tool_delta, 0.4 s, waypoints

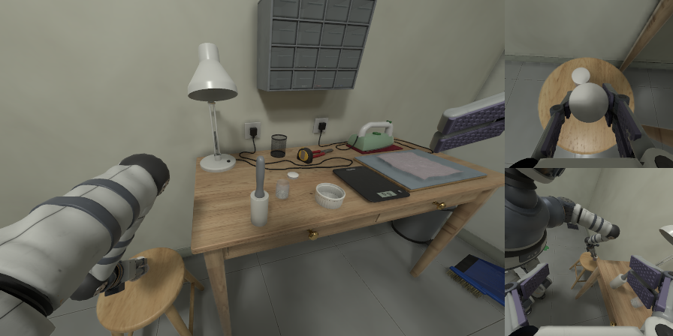R 172 75 92, -90 42 15, -1 -36 93, 120. L -397 575 336, -19 79 58, 95 0 31, 44. Camera 1147, 0 49 87, 100 0 0

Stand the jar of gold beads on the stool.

R500500500500500500500 L452496561503499494496
